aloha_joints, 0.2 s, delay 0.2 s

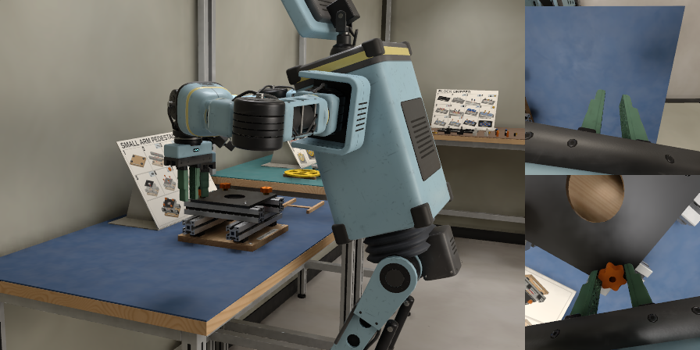R joints 106 1 -96 78 -92 84 -149, 468 63 142, 0 0 -100, -73 69 0, 33. L joints 114 94 -92 134 92 -93 26, 302 414 212, 0 0 -100, 23 97 0, 22. Torso joints 466. Base. Camera -474 1698 525, 41 -89 -17, -91 -42 1
[1.994, 1.648, -1.606, 2.336, 1.608, -1.620, 0.454, 0.20, 1.845, 0.018, -1.668, 1.370, -1.601, 1.467, -2.600, 0.30, 0.466, 0.000, 0.000, 0.000]

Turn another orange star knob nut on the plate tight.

[1.994, 1.648, -1.606, 2.336, 1.608, -1.620, 0.454, 0.20, 1.843, 0.020, -1.667, 1.371, -1.603, 1.467, -2.522, 0.01, 0.466, 0.000, 0.000, 0.000]
